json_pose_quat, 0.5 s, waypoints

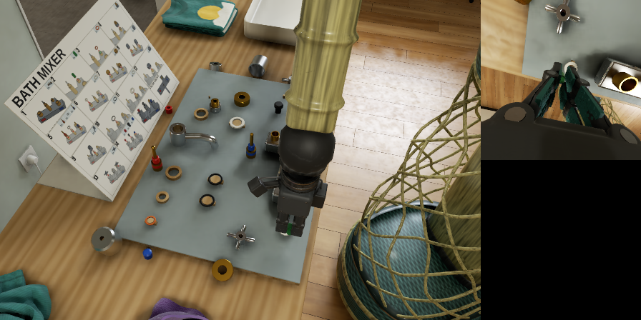R 628 88 83, 1 0 -100, -52 -85 0, 9. Camera 845 462 797, -18 -60 -78, -96 29 0
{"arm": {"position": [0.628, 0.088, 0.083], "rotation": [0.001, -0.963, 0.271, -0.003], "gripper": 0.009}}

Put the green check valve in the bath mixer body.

{"arm": {"position": [0.591, -0.068, 0.152], "rotation": [0.000, -0.964, 0.267, -0.003], "gripper": 0.000}}
